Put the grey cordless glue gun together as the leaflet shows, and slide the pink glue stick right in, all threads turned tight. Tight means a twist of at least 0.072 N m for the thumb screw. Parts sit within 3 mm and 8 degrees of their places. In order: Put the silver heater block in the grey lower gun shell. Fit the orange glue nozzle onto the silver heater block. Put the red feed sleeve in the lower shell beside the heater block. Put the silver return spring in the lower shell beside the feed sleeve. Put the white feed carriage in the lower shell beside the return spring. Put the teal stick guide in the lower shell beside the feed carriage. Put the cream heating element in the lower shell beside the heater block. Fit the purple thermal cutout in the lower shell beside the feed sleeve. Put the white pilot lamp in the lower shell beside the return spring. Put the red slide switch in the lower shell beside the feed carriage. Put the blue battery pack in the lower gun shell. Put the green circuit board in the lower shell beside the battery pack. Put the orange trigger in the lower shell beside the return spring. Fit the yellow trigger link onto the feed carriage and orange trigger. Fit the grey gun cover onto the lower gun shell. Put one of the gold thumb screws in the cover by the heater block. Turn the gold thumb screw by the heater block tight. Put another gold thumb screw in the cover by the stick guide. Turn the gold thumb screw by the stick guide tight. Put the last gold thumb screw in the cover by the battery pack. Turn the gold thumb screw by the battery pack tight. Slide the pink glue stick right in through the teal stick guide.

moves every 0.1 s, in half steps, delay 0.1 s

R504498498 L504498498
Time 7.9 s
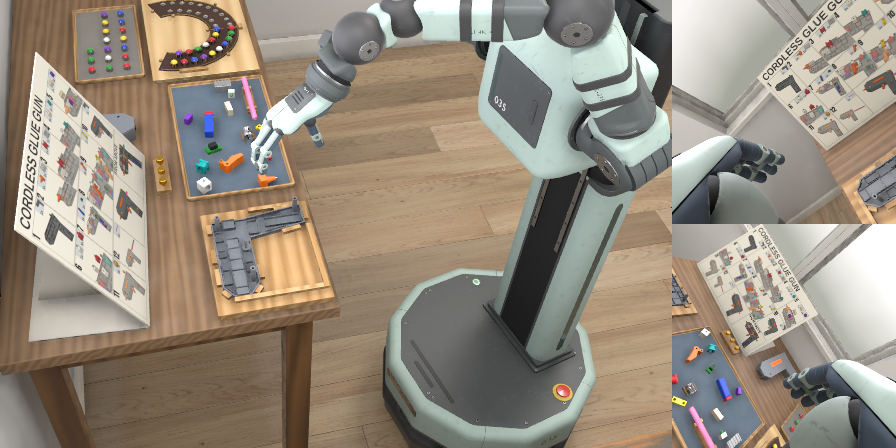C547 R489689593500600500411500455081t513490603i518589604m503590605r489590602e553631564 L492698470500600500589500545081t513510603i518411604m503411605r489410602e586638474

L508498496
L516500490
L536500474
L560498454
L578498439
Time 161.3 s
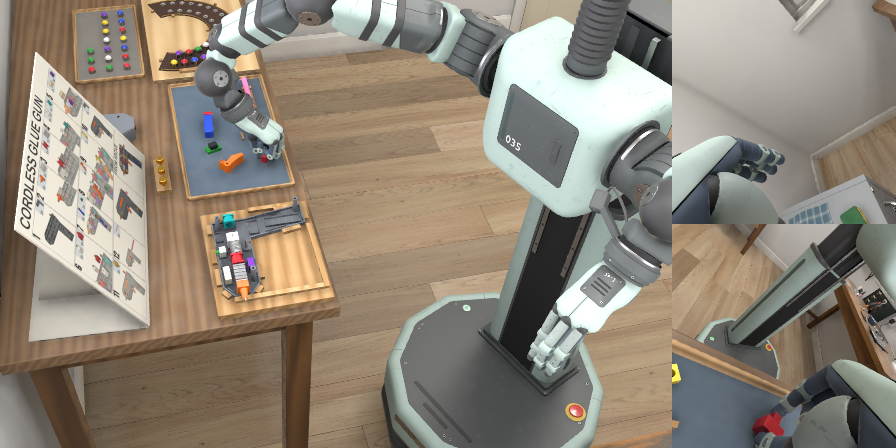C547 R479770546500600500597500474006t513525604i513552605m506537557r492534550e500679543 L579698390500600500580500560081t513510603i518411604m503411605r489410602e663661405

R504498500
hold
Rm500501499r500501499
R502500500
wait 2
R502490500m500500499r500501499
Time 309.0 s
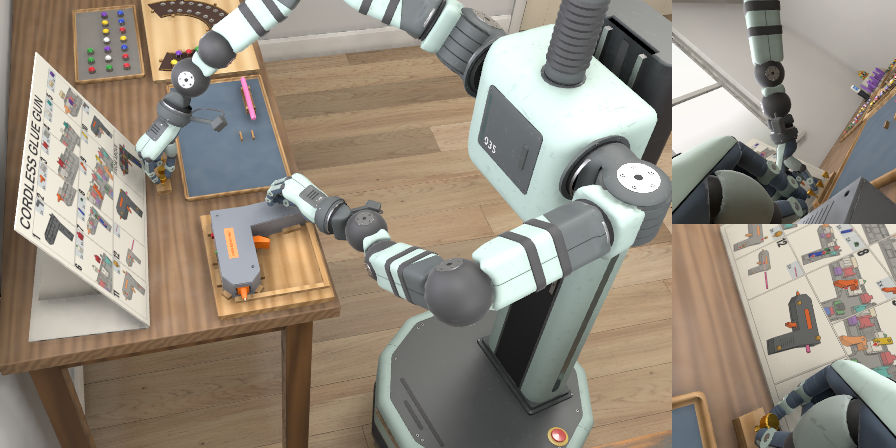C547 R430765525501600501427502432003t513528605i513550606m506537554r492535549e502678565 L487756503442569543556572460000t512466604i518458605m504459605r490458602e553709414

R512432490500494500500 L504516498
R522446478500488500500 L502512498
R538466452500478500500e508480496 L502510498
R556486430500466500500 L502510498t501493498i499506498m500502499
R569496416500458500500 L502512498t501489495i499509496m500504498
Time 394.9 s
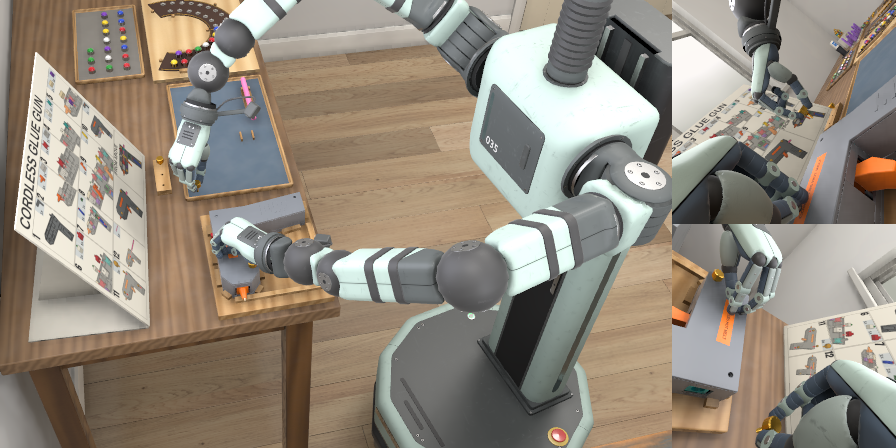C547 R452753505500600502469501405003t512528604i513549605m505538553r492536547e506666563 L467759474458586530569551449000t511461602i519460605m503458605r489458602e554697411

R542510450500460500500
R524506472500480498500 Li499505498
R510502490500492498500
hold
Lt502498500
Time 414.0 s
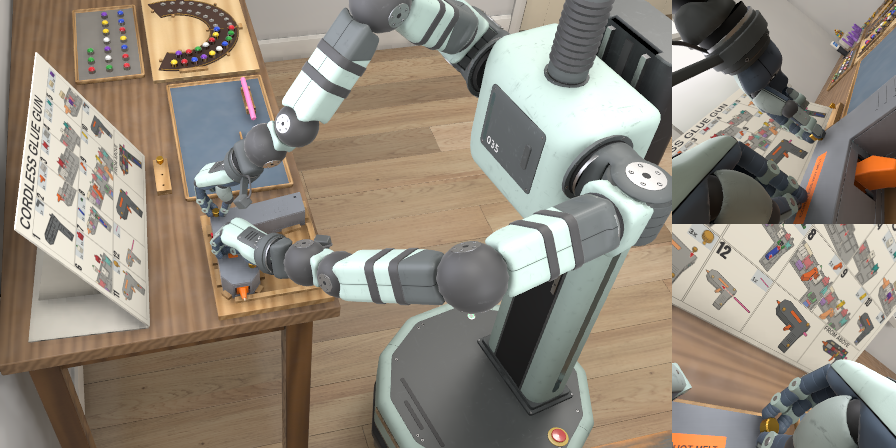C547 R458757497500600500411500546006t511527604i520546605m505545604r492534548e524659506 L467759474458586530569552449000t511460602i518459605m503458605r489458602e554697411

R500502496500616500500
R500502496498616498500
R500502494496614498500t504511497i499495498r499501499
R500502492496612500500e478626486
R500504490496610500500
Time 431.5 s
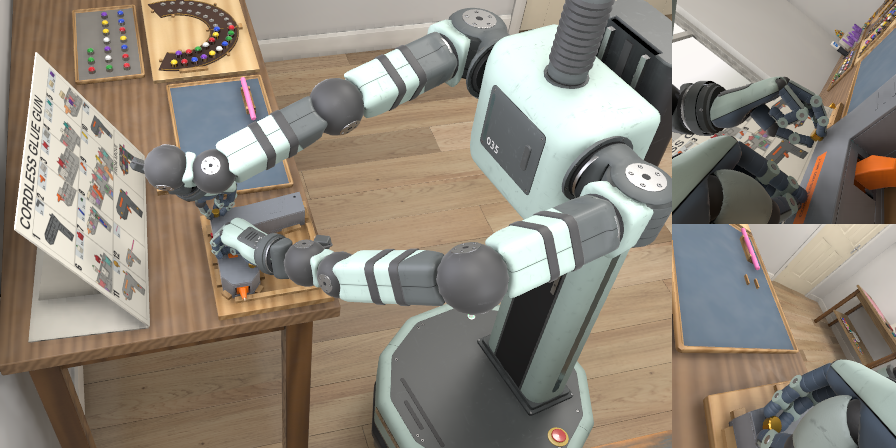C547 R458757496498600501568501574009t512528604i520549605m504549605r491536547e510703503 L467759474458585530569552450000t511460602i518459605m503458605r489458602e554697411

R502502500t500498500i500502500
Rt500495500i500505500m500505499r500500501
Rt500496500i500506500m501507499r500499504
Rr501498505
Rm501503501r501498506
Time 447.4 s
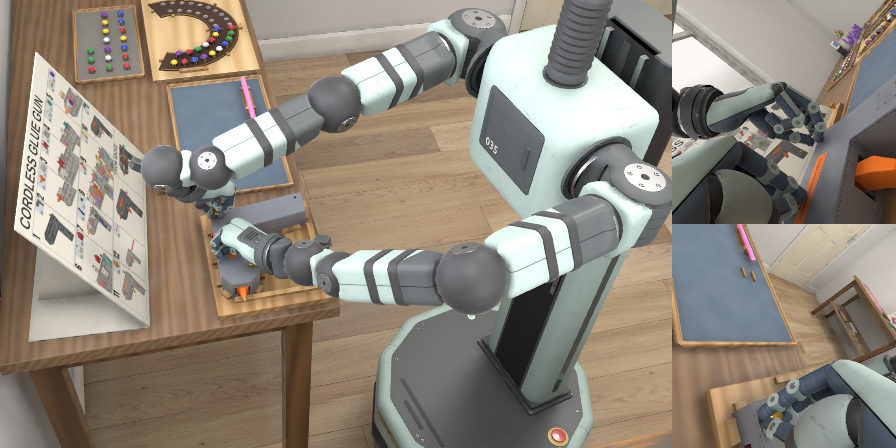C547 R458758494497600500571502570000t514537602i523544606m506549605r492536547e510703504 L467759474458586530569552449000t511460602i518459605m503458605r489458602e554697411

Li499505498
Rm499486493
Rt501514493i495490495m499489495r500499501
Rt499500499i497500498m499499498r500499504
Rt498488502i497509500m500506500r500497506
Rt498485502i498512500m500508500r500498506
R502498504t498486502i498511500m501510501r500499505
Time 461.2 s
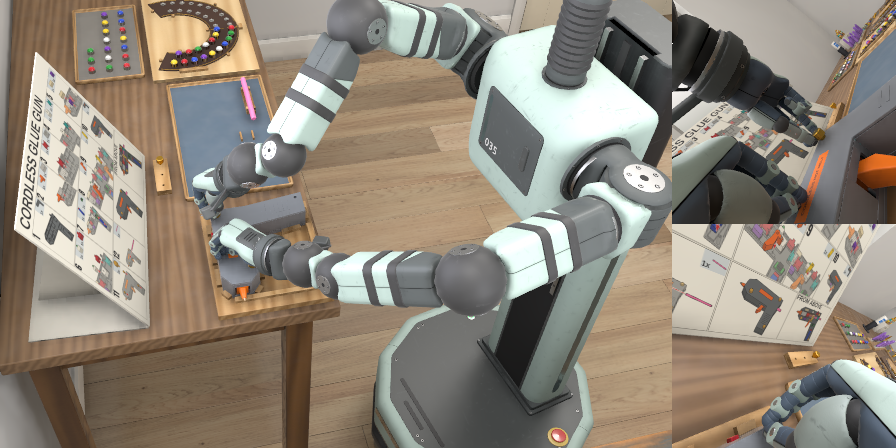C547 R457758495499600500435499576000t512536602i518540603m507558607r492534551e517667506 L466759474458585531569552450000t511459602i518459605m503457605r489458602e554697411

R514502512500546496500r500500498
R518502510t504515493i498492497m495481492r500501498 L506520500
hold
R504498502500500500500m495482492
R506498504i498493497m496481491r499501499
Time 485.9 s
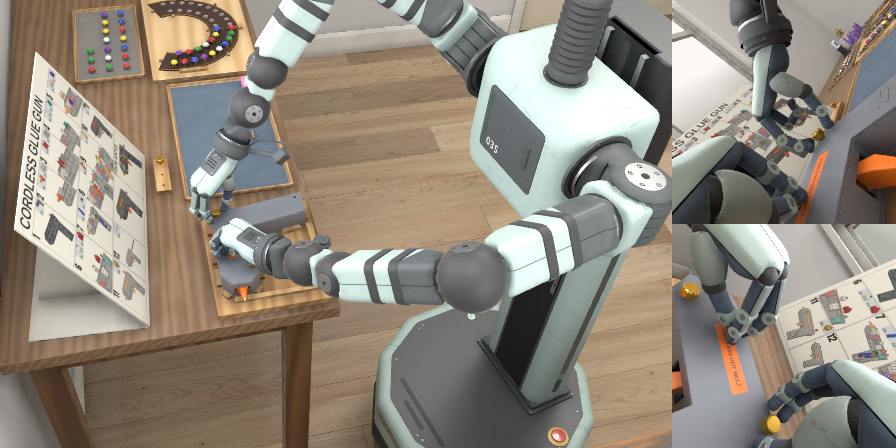C547 R459759496500600501428501430021t513522604i520556606m506556606r492534555e511656542 L467759474458585530569552450000t511460602i518460605m503457605r489458602e554697411

Rt500504500i500493499m500494499
Rt500504500i500493499m500494499
R500500500500502500500t500504500i500497500m500494500
R500500502500512500500t500505500i499500500m499500500
R502500502500528500500t501509497i498495498m499496497r500500499
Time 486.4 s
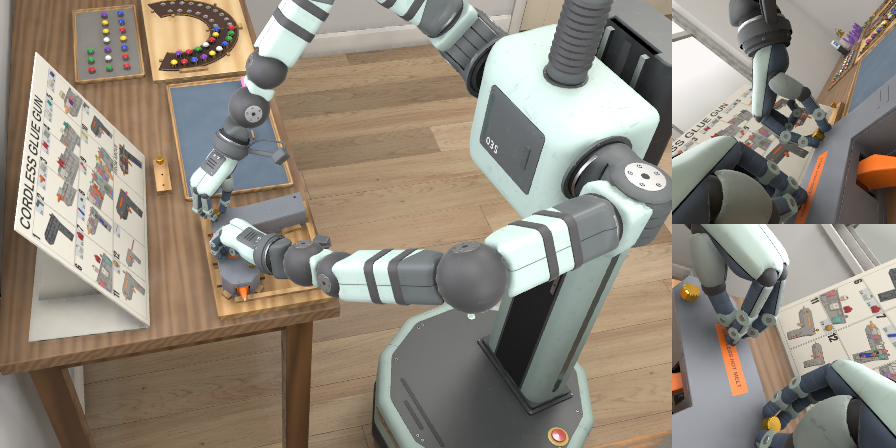C547 R459758496501600501428501431009t513527605i521548606m506549606r492534555e511656542 L467759474458585530569552450000t511460602i518460605m503457605r489458602e554697411

R502500500500546500500t502518493i498490496m499491495r500500498e508494474
R500500498502558500500t503524488i497485493m499487493r500500497
R500500498502564500500t503523489
R500498498500566502500t504524489i497486494m500487494r500500498
R498498498500566502500r500500498
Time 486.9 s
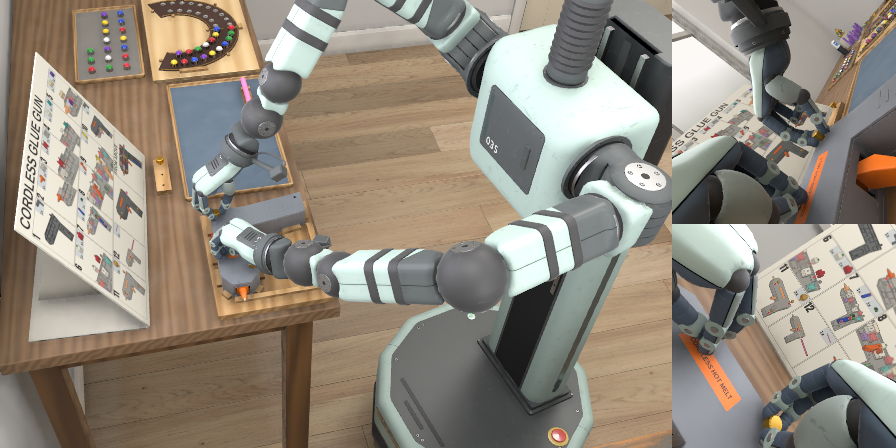C547 R459759496502600502406502465004t510531603i520547605m504547605r492534553e514654533 L467759474458585530569552450000t511460602i518460605m503457605r489458602e554697411

R498498498500566500500t507523490r500500498
R500498498500566500500
R500498496498566500500t509524489i495490496m497486492r500500498
R500498498498566500500
R500498498500566500500t513523489i496491496m496484492r500501498
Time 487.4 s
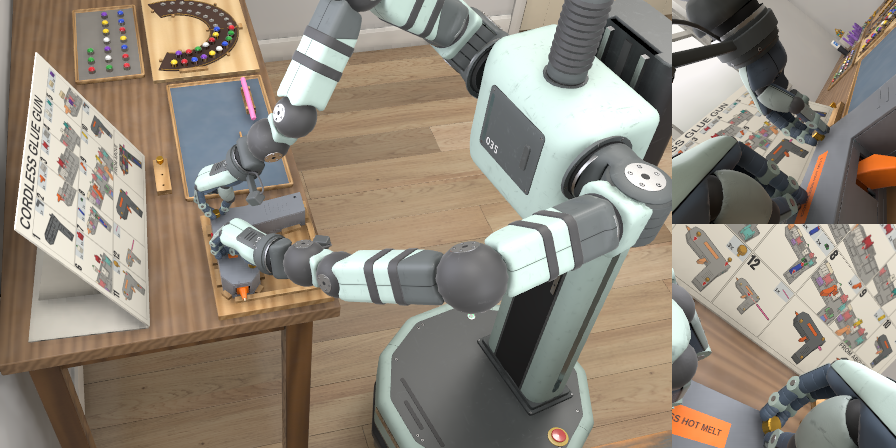C547 R459758496501600501403501523002t506531603i522543604m508549605r492534550e516657519 L467759474458585530569552450000t511460602i518460605m503457605r489458602e554697411

R500498500500566500500
R500498500500564500500t516524489m496483491
R500498500500554498500
R500498500500538498500t519523489i497494497m498482490r500501499
R500498500498522500500t520522489m497483491
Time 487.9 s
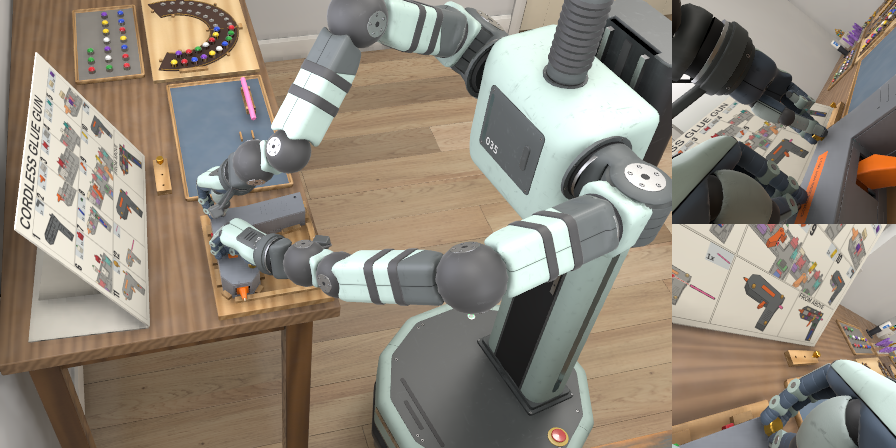C547 R459758496501600501430500571000t504533602i520541604m507550606r492535548e517666508 L467759474458585530569552450000t511460602i518460605m503457605r489458602e554697411

hold
Rt521522489m500482490r500501499
hold
R502500500t497519491i498490495m501484493
Rt494513493m500488494
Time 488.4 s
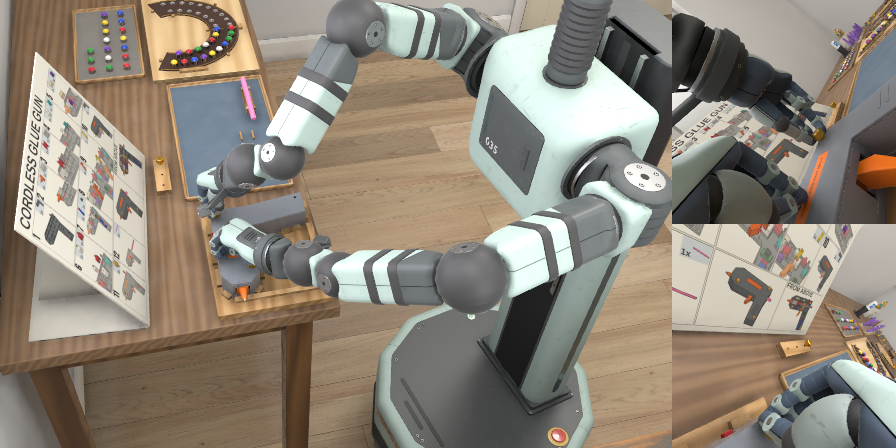C547 R458758496500600500437500578000t522540600i519545605m504547605r492536547e516668507 L467759474458585530569552450000t511460602i518460605m503458605r489458602e554697411

Rt494512494i499486494
Rm502489494
hold
Rt496511494i495487494r500500501
Rt494502499i495494497m500496497r500499503
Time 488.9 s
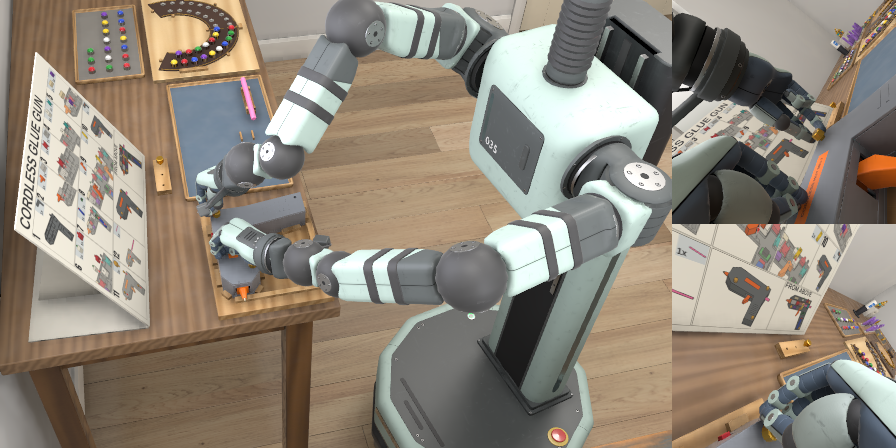C547 R458758496500600500438500578000t522541600i524546605m505546605r492536546e516668507 L467759474458586530569552450000t511460602i518460605m503458605r489458602e554697411

Rt491487503i496506500m500507500r500498506
Rt490478504i498513501m500512500r500499506
Rt490475504m500512500r500499505
Rt492479502i500508500m500509500r500499504
Rt498493501m500503501
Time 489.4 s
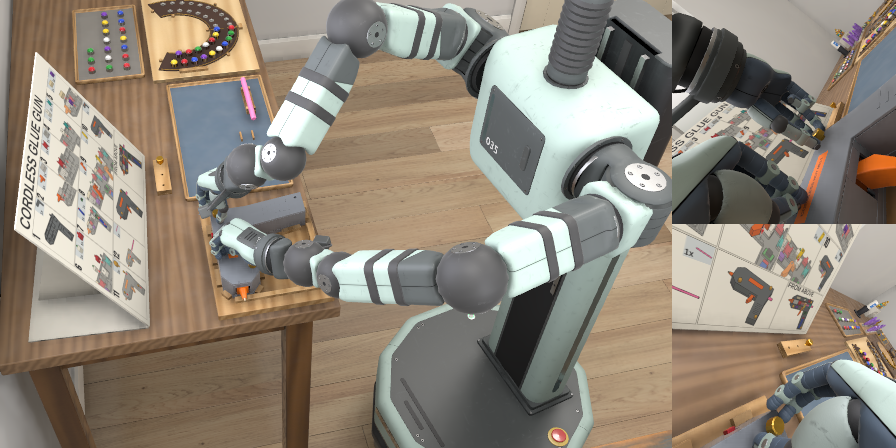C547 R459758495500600500437500578024t513521604i521558606m505558605r492534554e517668507 L467759474458585530569552450000t511460602i518460605m503457606r489458602e554697411

Rt500500501
R498500502t501504500i499500500m500498500
R500496504
R500492504t501502500i500499500
R500484502
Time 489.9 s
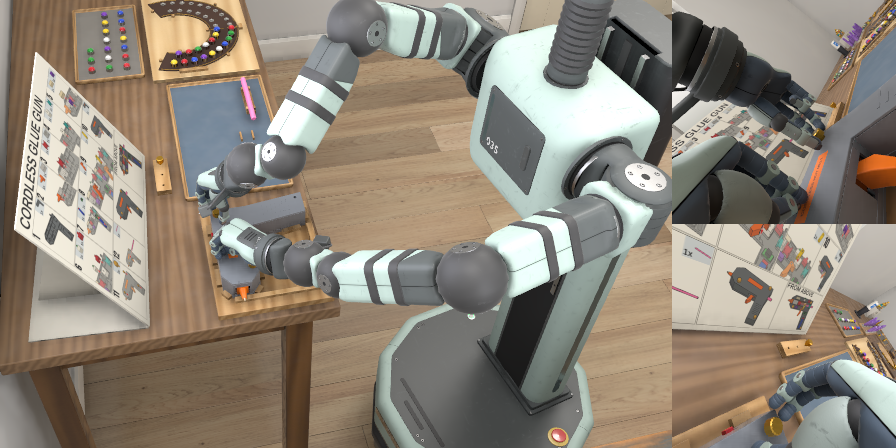C547 R459757495501600500437501578027t512519604i520559606m505559605r492534556e517668507 L467759474458585530569552450000t511460602i518460605m503457606r489458602e554697411

R500480500500496500500
R502484500500484500500
R500492502500464500500
R498496502500436500500
R498498502500412500500
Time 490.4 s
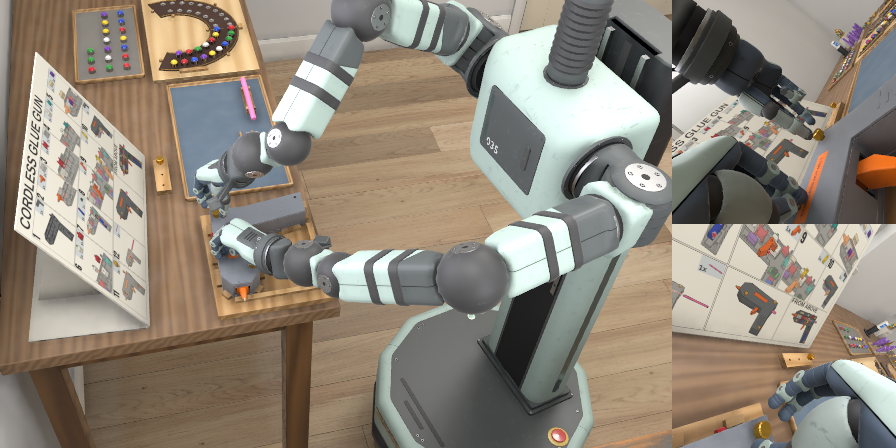C547 R459754495501600500424500565026t512520604i520559606m505559605r492534556e518663510 L467759474458585530569552450000t511460602i518460605m503457606r489458602e554697411

R500500502500400500500
R500500504498396500500
R498498504498396500500
R498498502498394500500
R498500502500394500500
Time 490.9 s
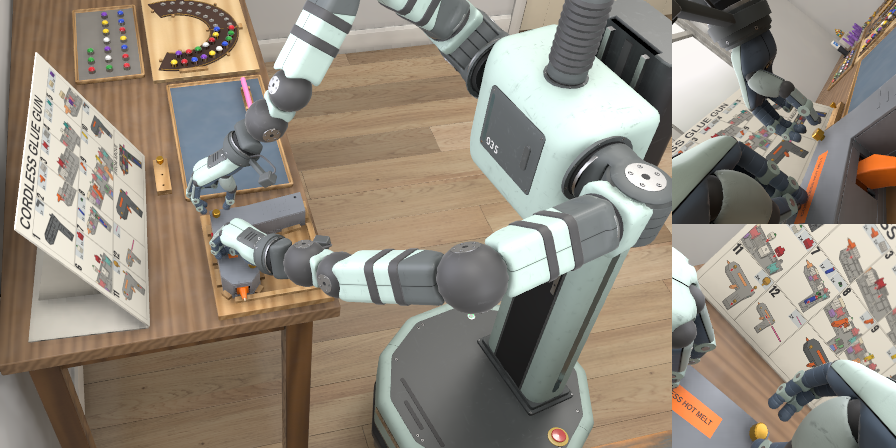C547 R459754496501600500402501481026t512520604i520559606m505559605r492534556e517652529 L467759474458585530569552450000t511460602i518460605m503457606r489458602e554697411

R498500502500394500500
R498500502498394500500
R498500502498394500500
R500500502500400502500
R500500502500414502500
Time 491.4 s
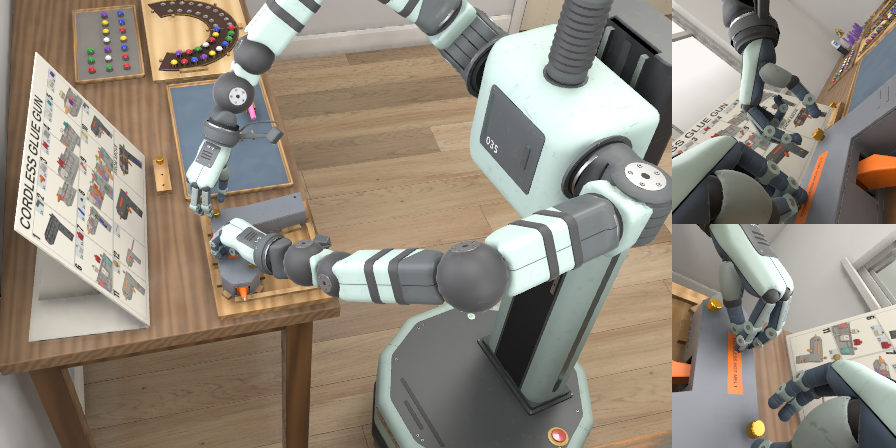C547 R458754496501600500458501409026t512520604i520559606m505559605r492534556e510657547 L467759474458586530569552450000t511460602i518460605m503457605r489458602e554697411

R502502500500442500500
R500502502500468498500
R502500500500486500500
hold
hold
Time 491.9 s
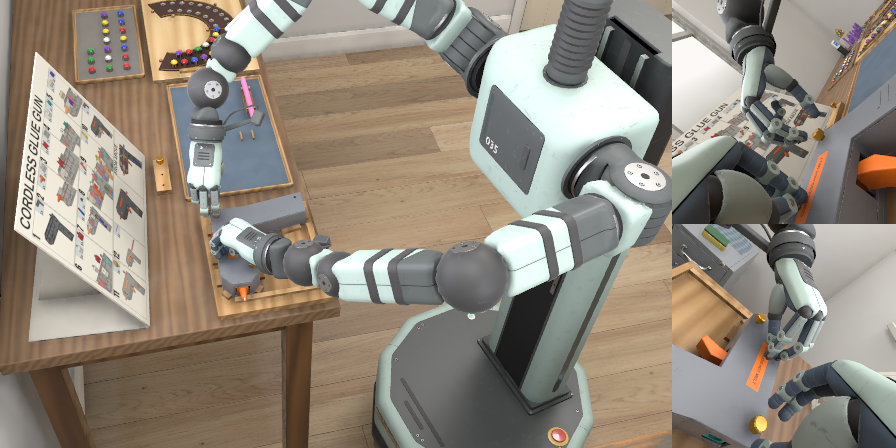C547 R459754497500600501495501400026t512520604i520559606m505559605r492534556e506664548 L467759474458586530569552450000t511460602i518460605m503457605r489458602e554697411

hold
R500502498t500502500i500497500m500498500
R500508498m500499500
R502516498t501511497i499493498m500495498r500500498
R502520498t500502500i500499500m500498500r500500499
R502516498t500506499i499497499m500497499
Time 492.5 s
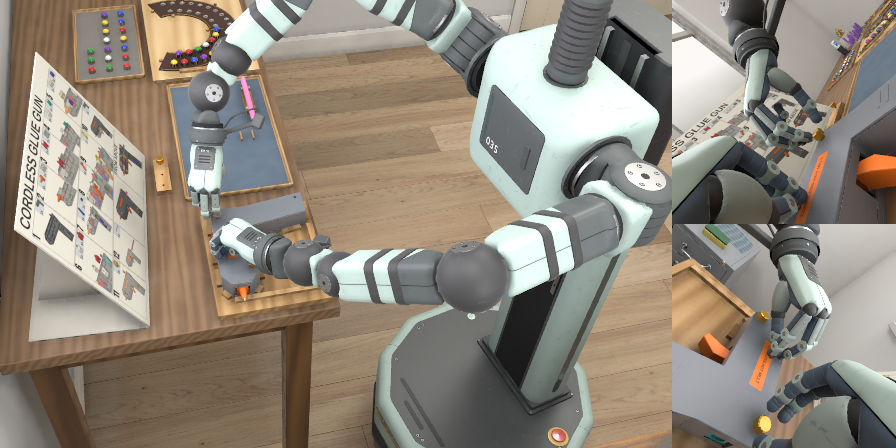C547 R459756496500600501495501400016t513526603i520554605m505555604r492534555e505665547 L467759474458585530569552450000t511460602i518460605m503457605r489458602e554697411

R500510498t500496501i500502500m500501501r500500501
Rt500497501
Ri500502501
hold
hold
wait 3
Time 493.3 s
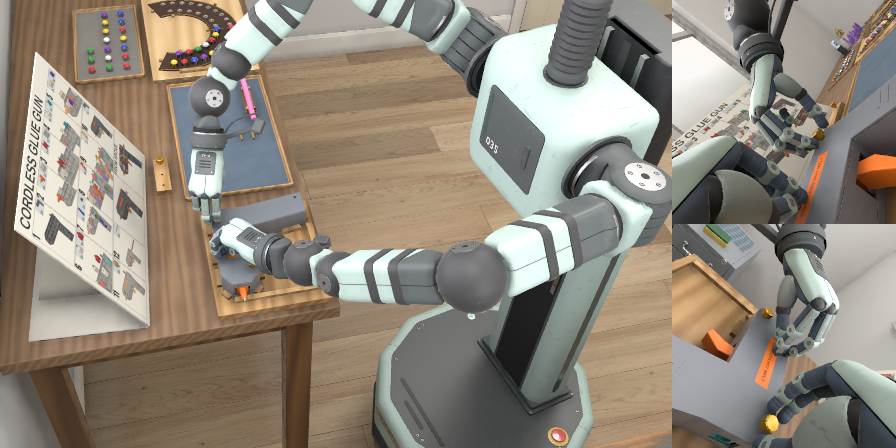C547 R459758496500600501495501400020t513523605i520555606m505556605r492534555e504666547 L467759474458585530569552450000t511460602i518460605m503457605r489458602e554697411

R502500500
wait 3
Ri500501500m500501500
hold
hold
R500502500502498500500
R500502500502496500500
hold
hold
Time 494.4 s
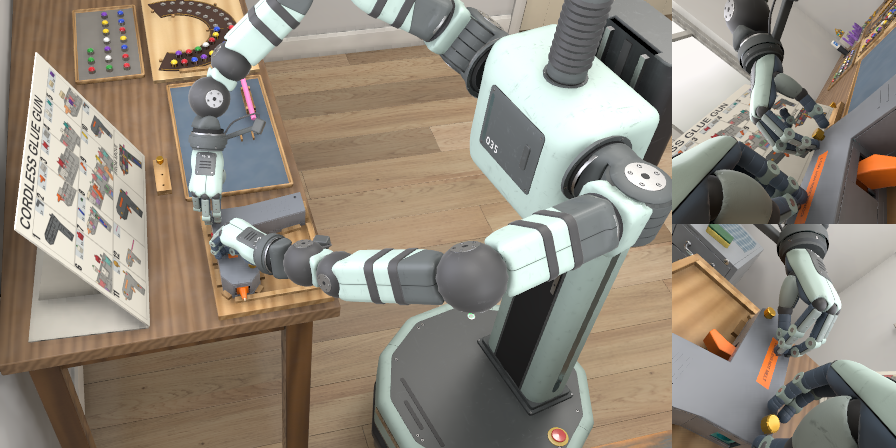C547 R459758496500600501496501400021t513523605i520556606m505557605r492534555e504666546 L467759474458585530569552450000t511460602i518460605m503457605r489458602e554697411

Rt500502500i500497500m500498500
R502500502t500505500i500494500m500495500
Rt500505500i500494500
Rt500505500i500493500m500495500
Rt500505500m500495500
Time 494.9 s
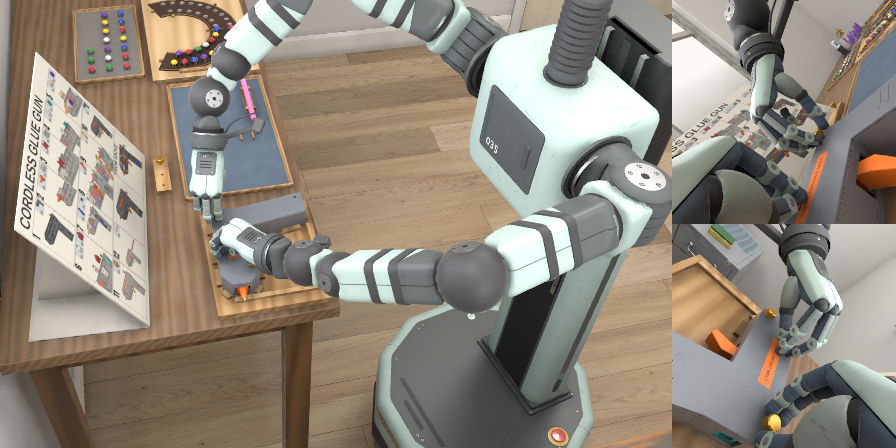C547 R459758496500600501497501400012t513527605i520551606m505552605r492534555e504666546 L467759474458585530569552450000t511460602i518460605m503457605r489458602e554697411

R500500500500502500500t500505500i500499499m500495500
R500500500500516500500t500500499m500497500
R500500500500532500500t501510496i499491497m500496497r500500499
R500500500500552500500t502518493i498487496m500493496r500500497
R500500500500566500500t502519492i498487496m500492495
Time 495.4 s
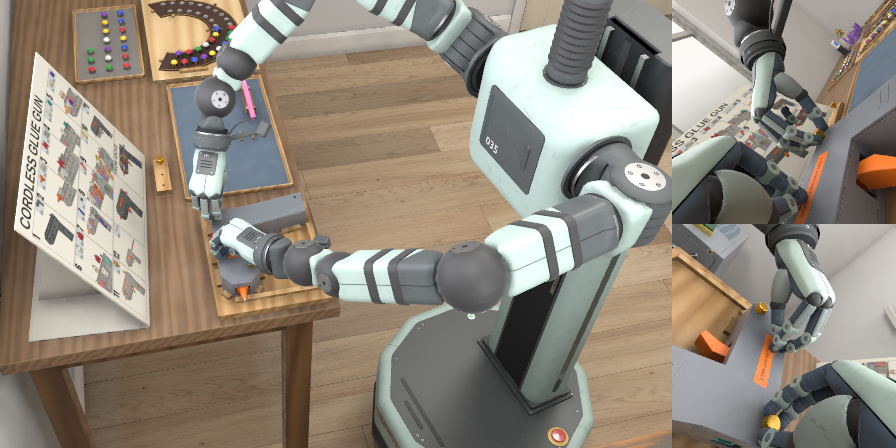C547 R459758496500600501481501402007t512529604i521549606m505548605r492534555e505664547 L467759474458585530569552450000t511460602i518460605m503457605r489458602e554697411

R502498500500574500500t503519493
R500498498500576502500r500500498e518474486
R500500498500576502500t506518493r500500498
R500500498500574500500t507518493i497491497m499491496r500500498
R498498498500574500500
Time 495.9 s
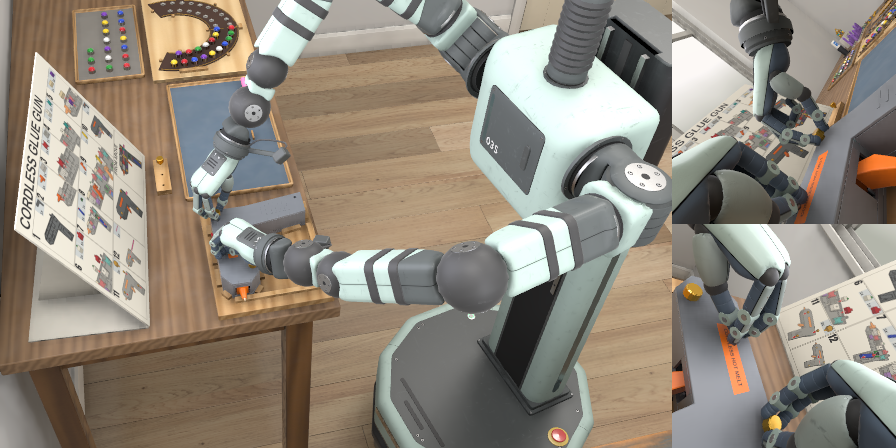C547 R459759496501600501425501434003t508531604i521545605m506549605r492534551e510657544 L467759474457585530569552450000t511460602i518460605m503457605r489458602e554697411

R498498498500576500500t511520492i496491496m499489495r500500498
R498500498500576500500t513522490i496490495m498488494
R498500500500576500500t515525488i496490495m498486493r500501498
R498498502502576500500t517525488
R498498502502578500500r500501499
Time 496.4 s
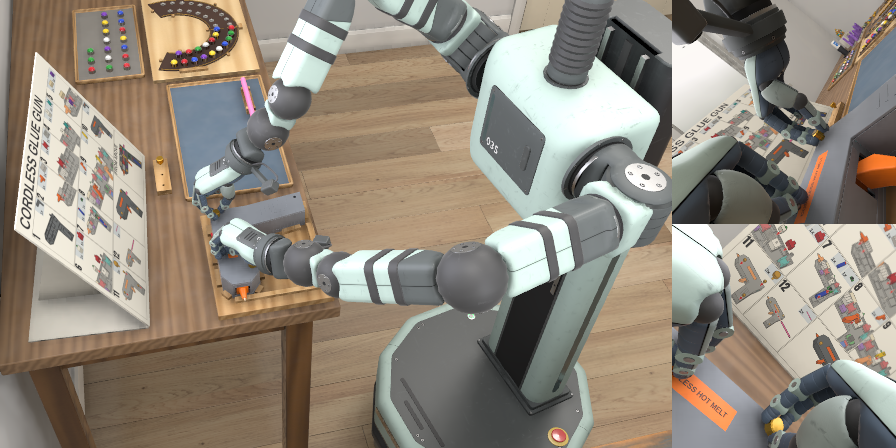C547 R459759496501600500400501495000t504533602i519543604m503549605r492534549e514655529 L467759474458585530569552450000t511460602i518460605m503457606r489458602e554697411

R498498504500578500500t520523489r500501499
R498498504500578500500
R498498504500578500500t523523489i499495498r500501499
R498498504500574500500t514521491i499493497m502487494
R500496504500562500500
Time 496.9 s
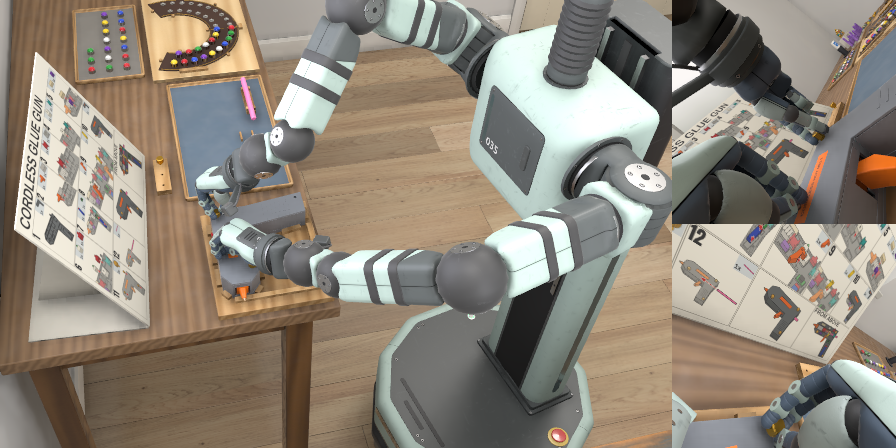C547 R459758495501600500420500559000t502537601i519539603m503549605r492536547e516662513 L467759474458585530569552450000t511460602i518460605m503457606r489458602e554697411

R500496504500544498500
R500498502500524498500t512514495i498497499m499487495
Rt512509498i499499500m498489496
Rt512508498
Rt513511496i499498499m499487494
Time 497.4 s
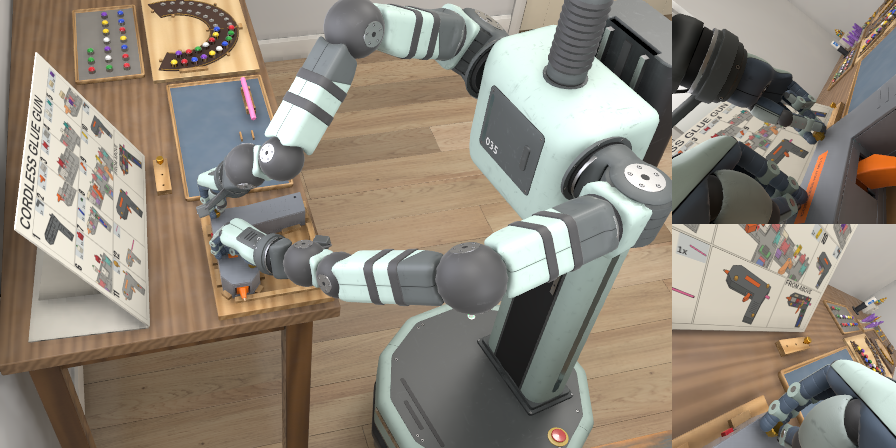C547 R459758495501600500439501579000t501541600i519536602m506550606r492536547e516669507 L467759474458585530569552450000t511460602i518460605m503457606r489458602e554697411

Rt513512495
Rt512505498i500502500m499491495r500499502
Rt510492503i501511502m499499498r500498505
Rt508483504i502518503m499505499r500498506
Rt509482505m500506500r500498506
Rt513485503i501520503r500500504
R500502502t508493501m500502500
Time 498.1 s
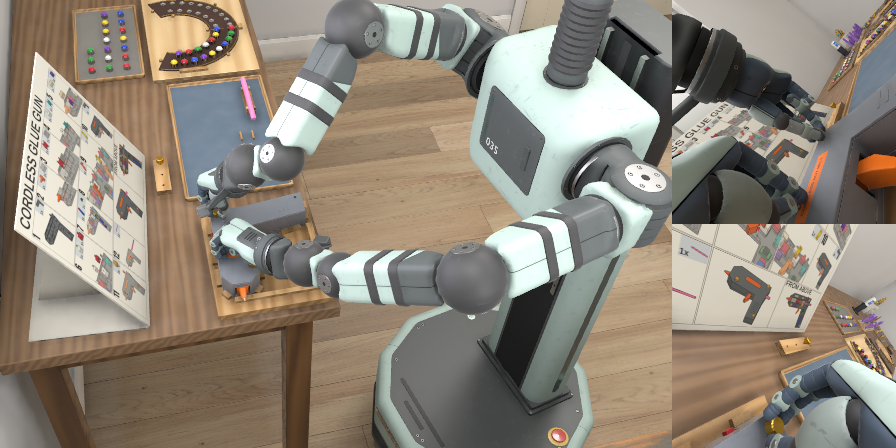C547 R459758495501600500439500579013t506527603i520550605m505555605r492533553e516669507 L467759474458585530569552450000t511460602i518460605m503457606r489458602e554697411

Rt504499500i500503500
R500502500500496500500i500498500m500499500
R502500502500476500500
R502500502500450500500t499501500
R500500504500420500500
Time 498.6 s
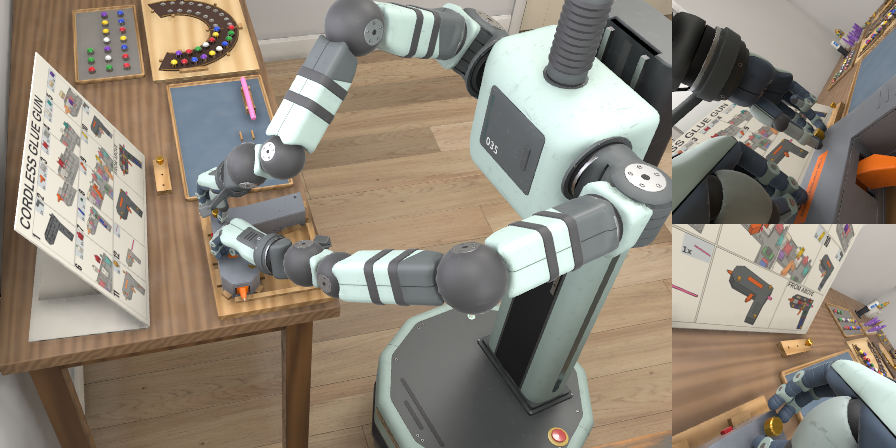C547 R459758496501600500434501575022t513522604i520557605m505556605r492534555e516667509 L467759474458585530569552450000t511460602i518460605m503457606r489458602e554697411

R500500504500398500500
R500500502500388500500
R500500502498386500500
R500500502498386500500
R498498502498390500500
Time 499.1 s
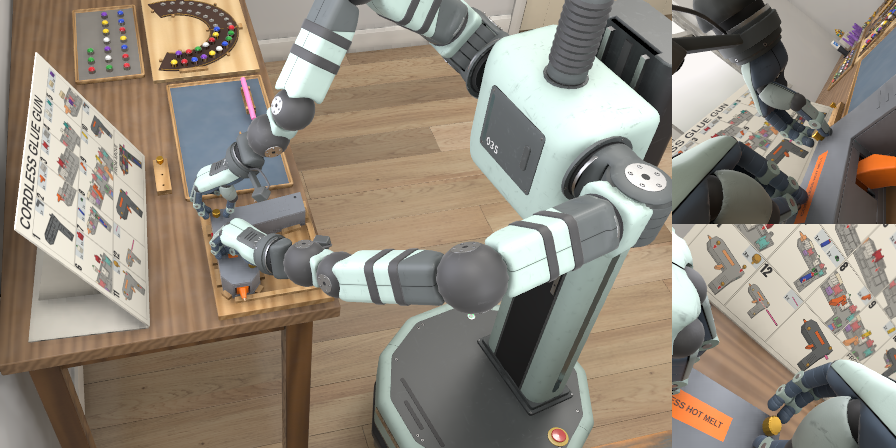C547 R459758496501600501400502496021t513522604i520557605m505556605r492534555e515655526 L467759474457585530569552450000t511460602i518460605m503457606r489458602e554697411

R498498500500406500500
R496498500500432502500
R500500500500462500500
hold
hold
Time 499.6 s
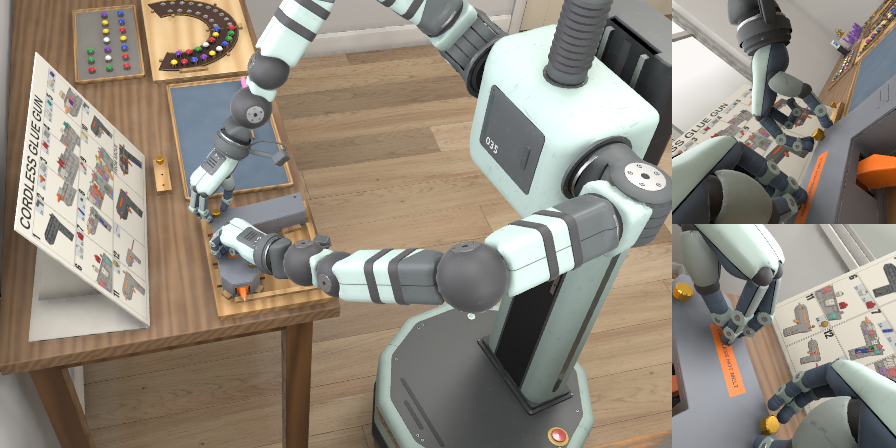C547 R459758496500600501427501432021t513522604i520557605m505556605r492534555e511656543 L467759474458585530569552450000t511460602i518460605m503457605r489458602e554697411

R500502500500500500500
hold
hold
Ri500498500m500498500
Rt500504500i500495500m500495500
Ri500495500m500495500
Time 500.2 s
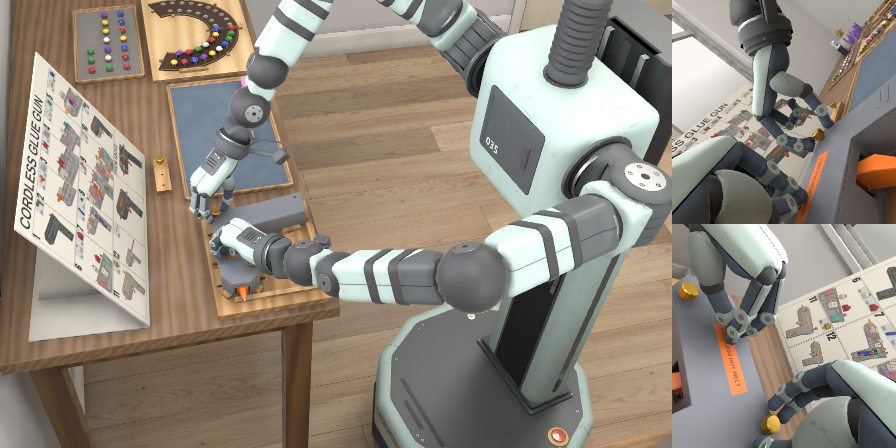C547 R459758496501600501427501431021t513522604i520556605m505556605r492534555e510657543 L467759474458585530569552450000t511460602i518460605m503457605r489458602e554697411

Ri500495500m500494500
Rt500503500i500495500m500494500
R500500500500502500500t500503501i500495500m500494500
R500500500500514500500t500503501i500494500m500499500
R500500500500528500500t500503499i499497499m500497498
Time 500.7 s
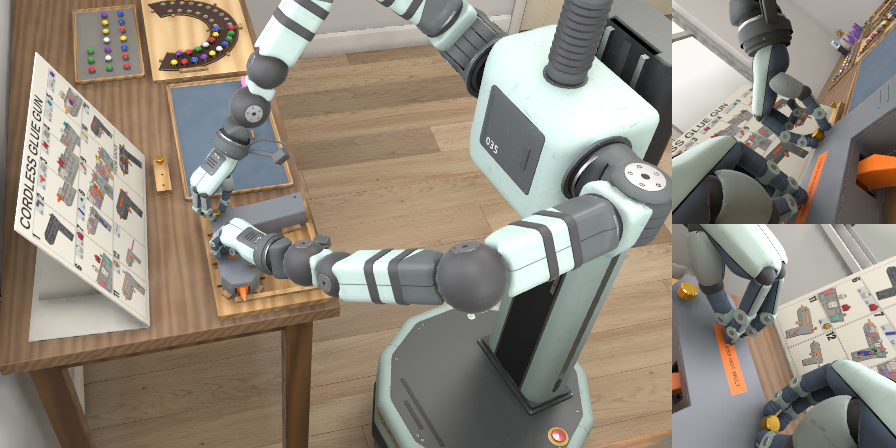C547 R459758496501600501427501432009t513527605i520549606m505548606r492534555e510657543 L467759474458585530569552450000t511460602i518460605m503457605r489458602e554697411

R502500500500544500500t501514495i498493497m499493496r500500498
R502500498500558500500t502519492i497491496m499490495
R500500498500564500500t503517493i498491496r500500497
R500498498500566500500t504519493i498488496m500490496
R498498498500566500500t506521491i498488495m500489494r500500498
